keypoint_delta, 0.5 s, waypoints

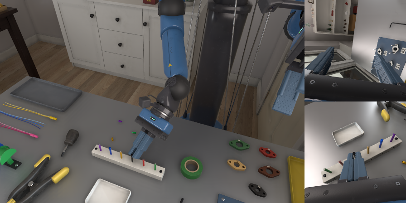R -45 510 350, -54 56 -62, -75 1 66, 5. L 208 199 232, -43 58 -69, 25 82 52, 94. Camera 557, 0 67 74, 100 0 0

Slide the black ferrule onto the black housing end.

R500506500496503505503503499 L500500500
